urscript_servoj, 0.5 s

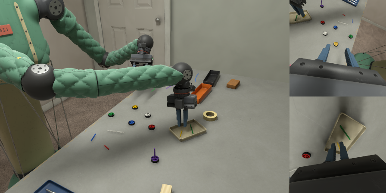R joints 72 -6 -86 55 -121 89 -41, 894 226 817, 15 -19 -97, 97 22 11, 14. L joints -7 40 12 125 -94 81 -45, 575 349 913, 30 -74 -61, -93 -37 0, 48. Torso joints 701. Camera 1267 -482 1376, -55 69 -47, 80 60 -6
servoj([1.2586, -0.0969, -1.5029, 0.9530, -2.1102, 1.5564, -0.7076]) # right
rq_move(223) # right
servoj([-0.1144, 0.7019, 0.2068, 2.1889, -1.6363, 1.4079, -0.7936]) # left
rq_move(144) # left
set_torso([0.701])

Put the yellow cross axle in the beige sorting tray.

servoj([1.2156, 0.0720, -1.3286, 1.2518, -2.0502, 1.4986, -0.5093]) # right
rq_move(145) # right
servoj([-0.1147, 0.7021, 0.2076, 2.1880, -1.6352, 1.4081, -0.7945]) # left
